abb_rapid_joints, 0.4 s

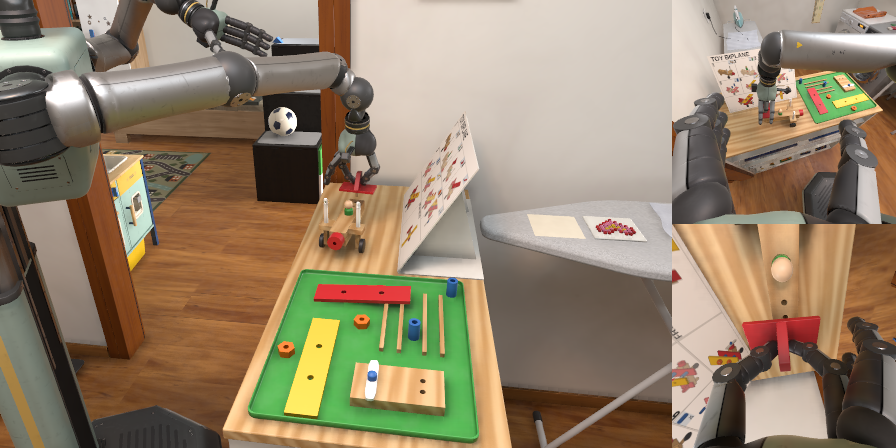R joints 96 -20 -134 22 -58 47 2, 710 74 135, 9 19 -98, -83 56 3, 6, tips 0 -13 144, 23 77 145, 0 10 146, -23 79 145. L joints 62 76 -14 141 -67 10 -155, 468 186 446, 63 -61 -48, -72 -70 -6, 126, tips 0 76 145, 23 -74 147, 0 -74 147, -23 -74 147. Torso joints 782. Base. Camera 289 -1081 659, 26 84 -47, 95 -30 -1
T_ROB_R: MoveAbsJ [95.6,-20.0,-134.2,21.6,-58.1,47.2,2.3], vmax, fine, tool0;
T_ROB_R: g_MoveTo 6.0;
T_ROB_R: Set_thumb [0.0,-13.3,144.3];
T_ROB_R: Set_index [23.0,77.2,145.0];
T_ROB_R: Set_middle [0.0,10.4,146.2];
T_ROB_R: Set_ring [-23.0,78.8,144.9];
T_ROB_L: MoveAbsJ [61.7,76.0,-14.4,141.2,-67.2,9.6,-154.7], vmax, fine, tool0;
T_ROB_L: g_MoveTo 126.1;
T_ROB_L: Set_thumb [0.0,75.8,144.9];
T_ROB_L: Set_index [23.0,-74.1,146.5];
T_ROB_L: Set_middle [0.0,-74.1,146.5];
T_ROB_L: Set_ring [-23.0,-74.1,146.5];
Set_torso [781.6];
Set_base [0.0,0.0,0.0];

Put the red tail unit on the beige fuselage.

T_ROB_R: MoveAbsJ [96.4,-14.3,-125.7,31.5,-59.5,37.8,2.4], vmax, fine, tool0;
T_ROB_R: g_MoveTo 0.0;
T_ROB_R: Set_thumb [0.0,1.7,138.0];
T_ROB_R: Set_index [23.0,77.8,145.0];
T_ROB_R: Set_middle [0.0,-11.3,134.8];
T_ROB_R: Set_ring [-23.0,79.5,144.3];
T_ROB_L: MoveAbsJ [61.7,76.1,-14.3,141.1,-67.2,9.8,-154.7], vmax, fine, tool0;
Set_torso [780.8];
Set_base [0.0,0.1,0.0];
